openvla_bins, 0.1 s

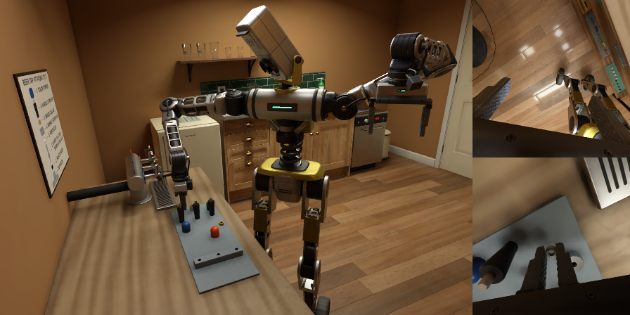R -219 202 1229, 5 94 34, -12 -33 94, 14. L 426 -73 786, 5 94 34, -91 -10 40, 110. Base. Camera 641, -5 -94 -34

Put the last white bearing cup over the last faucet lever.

126 109 126 128 133 130 22 128 128 128 128 128 128 255 128 128 128
